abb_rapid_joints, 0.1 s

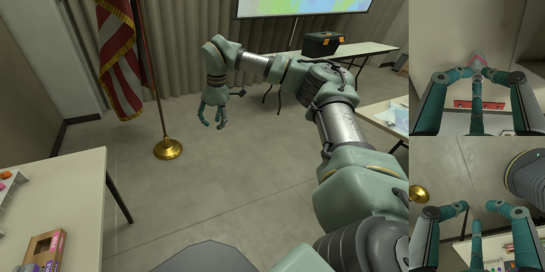R joints 100 52 -91 86 -125 120 51, 533 -351 283, 0 -1 -100, -54 84 0, 35, tips 0 -26 146, 22 13 146, -22 13 146. L joints 107 113 -116 76 -123 95 -128, 139 745 101, -1 0 -100, 43 -91 0, 16, tips 0 17 145, 14 -8 145, -13 -8 145. Torso joints 376. Base. Camera 97 -43 661, 66 -40 -64, -52 -86 0
T_ROB_R: MoveAbsJ [99.9,51.7,-90.9,86.3,-125.5,120.0,51.5], vmax, fine, tool0;
T_ROB_R: g_MoveTo 35.4;
T_ROB_R: Set_thumb [0.0,-26.2,146.1];
T_ROB_R: Set_index [22.3,12.9,146.3];
T_ROB_R: Set_middle [-21.9,12.6,146.0];
T_ROB_L: MoveAbsJ [107.3,113.1,-115.6,76.3,-123.1,95.0,-128.3], vmax, fine, tool0;
T_ROB_L: g_MoveTo 16.4;
T_ROB_L: Set_thumb [0.0,17.4,145.1];
T_ROB_L: Set_index [13.8,-7.7,144.9];
T_ROB_L: Set_middle [-13.4,-7.5,145.0];
Set_torso [376.2];
Set_base [0.0,0.0,0.0];

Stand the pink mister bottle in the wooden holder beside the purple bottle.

T_ROB_R: Set_index [23.0,13.3,146.3];
T_ROB_R: Set_middle [-22.6,13.0,146.0];
T_ROB_L: MoveAbsJ [105.4,113.3,-112.6,77.1,-123.6,96.7,-128.9], vmax, fine, tool0;
T_ROB_L: g_MoveTo 1.7;
T_ROB_L: Set_thumb [0.0,10.9,142.2];
T_ROB_L: Set_index [4.9,-3.6,140.9];
T_ROB_L: Set_middle [-4.0,-2.5,140.1];
Set_base [0.0,-0.2,0.0];
